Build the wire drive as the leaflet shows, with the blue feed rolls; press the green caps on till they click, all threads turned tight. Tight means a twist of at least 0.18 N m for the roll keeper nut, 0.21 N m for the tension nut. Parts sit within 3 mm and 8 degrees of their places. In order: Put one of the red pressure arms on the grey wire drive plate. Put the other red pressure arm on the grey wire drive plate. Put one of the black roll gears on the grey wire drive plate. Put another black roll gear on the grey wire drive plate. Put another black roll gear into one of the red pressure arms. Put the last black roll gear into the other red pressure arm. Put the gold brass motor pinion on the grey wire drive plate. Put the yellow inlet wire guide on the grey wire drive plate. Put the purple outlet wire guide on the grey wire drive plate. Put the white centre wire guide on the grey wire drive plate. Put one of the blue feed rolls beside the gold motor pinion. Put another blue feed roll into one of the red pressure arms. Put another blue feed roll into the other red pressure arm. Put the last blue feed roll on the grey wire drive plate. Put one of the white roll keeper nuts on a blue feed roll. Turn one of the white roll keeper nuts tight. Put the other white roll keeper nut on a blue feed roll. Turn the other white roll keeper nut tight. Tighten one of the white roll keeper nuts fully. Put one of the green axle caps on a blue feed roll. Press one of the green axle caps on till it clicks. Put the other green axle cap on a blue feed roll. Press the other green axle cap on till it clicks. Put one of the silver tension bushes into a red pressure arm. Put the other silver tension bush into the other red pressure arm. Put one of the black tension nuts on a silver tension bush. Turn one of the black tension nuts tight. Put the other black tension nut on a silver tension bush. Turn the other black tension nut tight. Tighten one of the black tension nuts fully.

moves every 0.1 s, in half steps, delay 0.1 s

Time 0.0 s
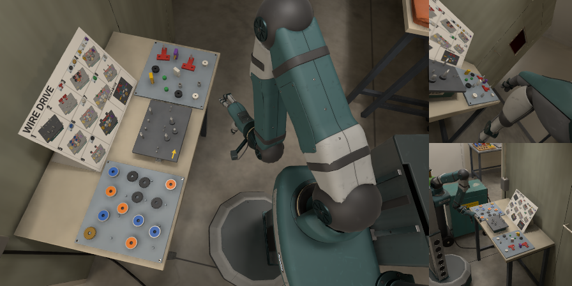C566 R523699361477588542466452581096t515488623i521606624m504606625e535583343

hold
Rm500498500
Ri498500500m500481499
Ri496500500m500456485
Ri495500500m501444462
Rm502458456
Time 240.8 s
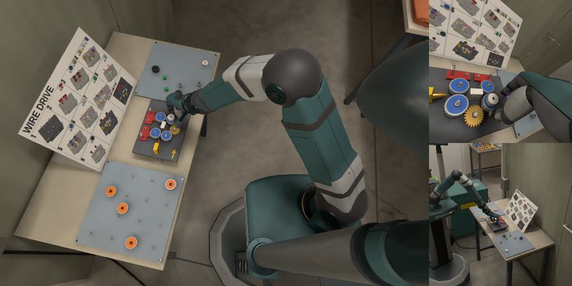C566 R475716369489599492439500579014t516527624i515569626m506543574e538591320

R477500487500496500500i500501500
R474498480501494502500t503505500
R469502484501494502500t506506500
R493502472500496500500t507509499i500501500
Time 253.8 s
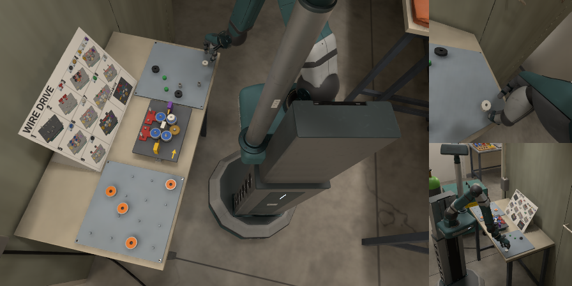C566 R506726449486599493456500590021t515522624i515572625m506543574e546590406

hold
hold
R490518500500498500500
R483534501
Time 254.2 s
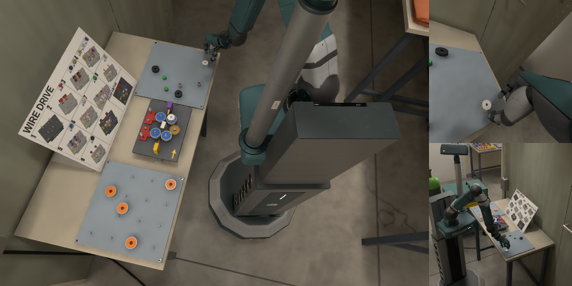C566 R507726448486599493456500590021t515522624i515572625m506543574e546590406

R482540504500498500500
R487536503500498500500
R494528499
R497520500
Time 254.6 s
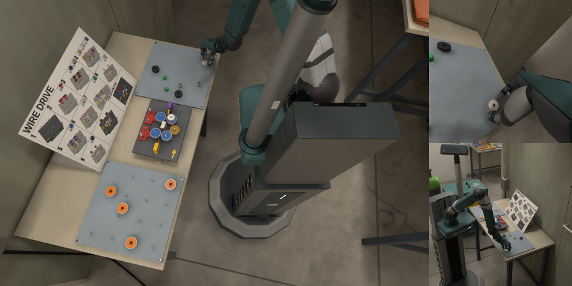C566 R503734449487599493455500589021t515522624i515572625m506543574e541597410

R500512500
R500504500
hold
Rt500505500i500496500
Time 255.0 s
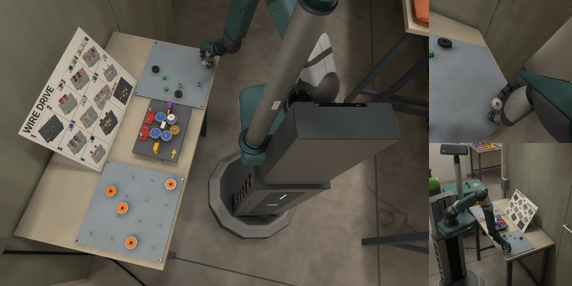C566 R503736449487599493454500589021t515522624i515572625m506543574e540600411

hold
Ri500496500
Rt500504500i500496500
Rt500504500i500496500
Ri500496500
Rt500504500i500495500
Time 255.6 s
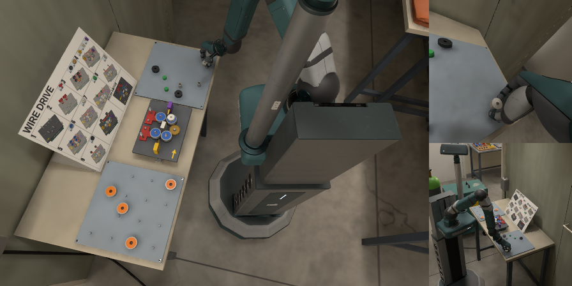C566 R503736449487599493454500589013t516527624i515567625m506543574e540600411

Rt500503499i500497499
Rt500507498i501494498m500500498
Rt500508498i501494498m500500497
Rt500509498i501493498m500500497
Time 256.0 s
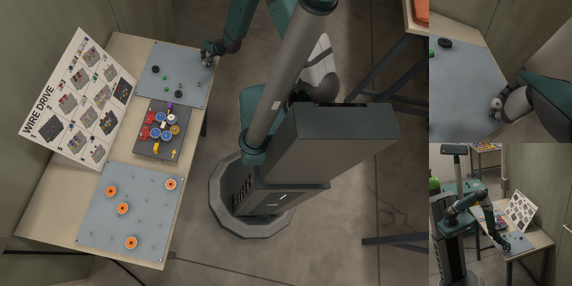C566 R503736449487599493454500589012t516527625i515565625m506543574e540600411

Rm500500497
Rt500508498m500500497
Rm500500497
hold
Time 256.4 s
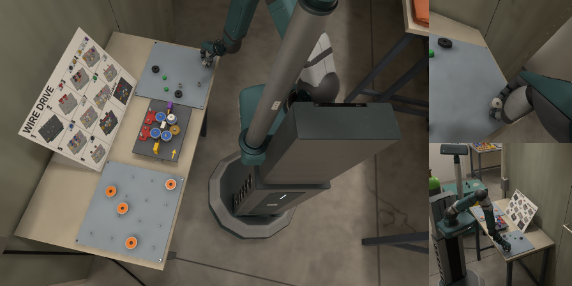C566 R503736449487599493454500589011t516528624i516564625m506544570e540600411

R499490496500498500500m500500497
R497474490
R489462470500494500500t500505499i500495499m500500497
R481458447500488500500t500503500i500497500m500501499
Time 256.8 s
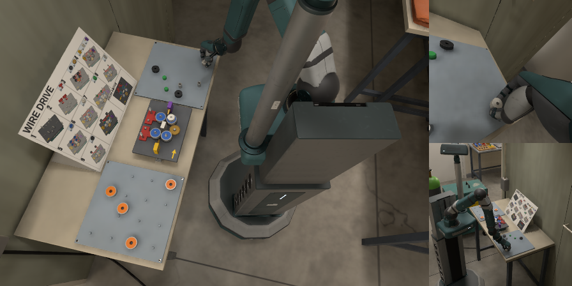C566 R503735448487599493454500589010t516529624i516565625m506544567e541597410

R472460426500482500500m500500501
R466462412500478500500
R465464405500476500500t500504499i501495499m500500502
R463466402498476501500t500505498i501494498
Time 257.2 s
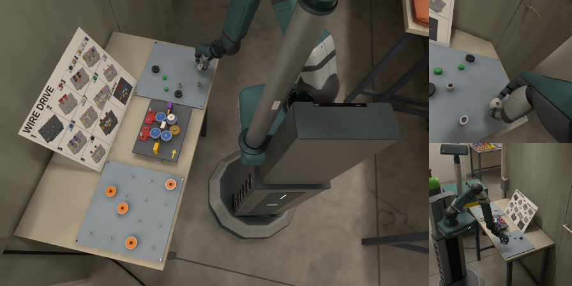C566 R497725433488599492443500582011t515528625i515566626m506544566e541589399

R460468399498474501500t500506498m500501500
R459470397497472500500t500507498i500493498m500500498
R462472397497472500500i501493498
R461474396498472501500m500500497
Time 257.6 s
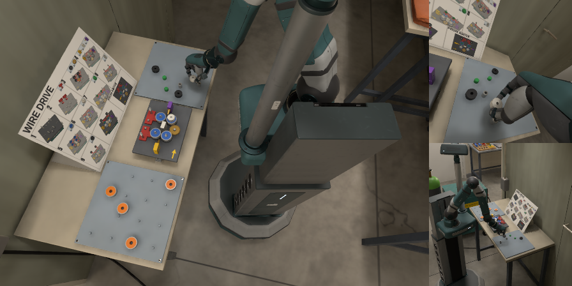C566 R490718412490599490428500569011t515529624i515565625m506544566e541582386

R461476396498472501500m500501498
R459476394498472501500
R459476394497470500500
R459480394499470498500
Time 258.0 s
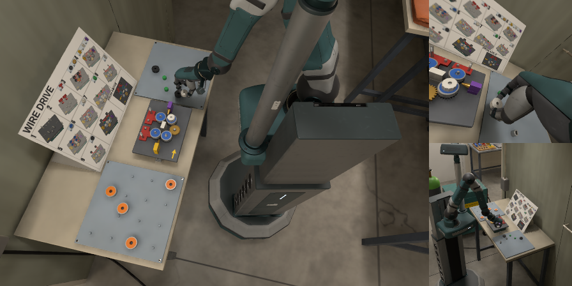C566 R482712390492599488415500553011t515529624i516564625m507545563e542578374

R458482393498472501500
R460486391498472501500
R463492399498474501500
R469498410498478501500
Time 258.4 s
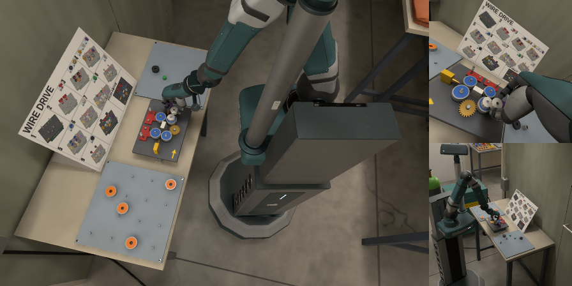C566 R474709369495599486405500533011t515528624i516564625m507545563e542577365

R474508426497482500500
R481520444499488498500
R487520464498492501500
R496510482t501506499i501494499
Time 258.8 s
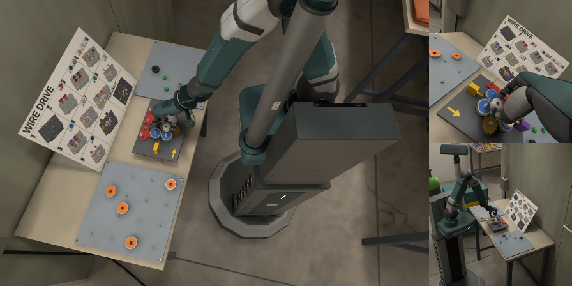C566 R469710353498599485402501520011t515528624i516564625m507545563e538579359

R501502494i500495499
Rt501503500i500497500m500499502
Rt500503499i500497499m500499503
R500500497m500499503
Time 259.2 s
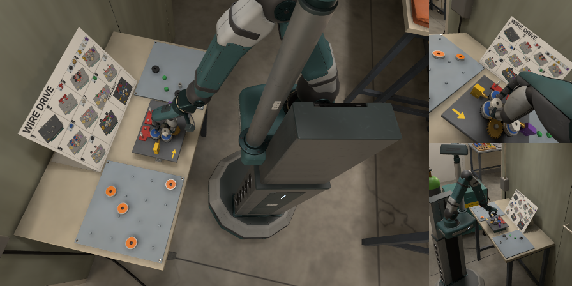C566 R468712352497599485402500518011t516529624i515565625m507545564e536580358

R502502496m500500503
R502506496
R500508497
R500510500
